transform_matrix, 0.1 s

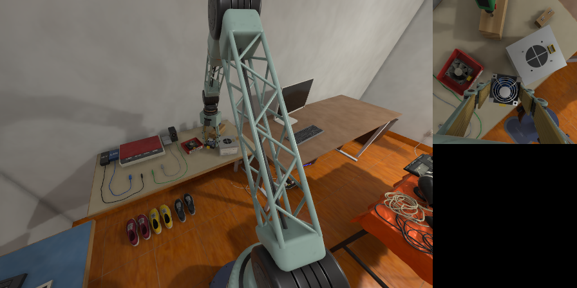R 812 -175 131, 0 0 -100, -79 -61 -1, 79. Camera 56 171 796, 68 -35 -64, -46 -89 0
matrix: 0.609 -0.793 0.005 0.812 -0.793 -0.609 0.003 -0.175 0.000 -0.006 -1.000 0.131; gripper: 0.079

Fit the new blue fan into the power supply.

matrix: 0.815 -0.580 0.002 0.812 -0.580 -0.815 0.000 -0.194 0.001 -0.001 -1.000 0.148; gripper: 0.060
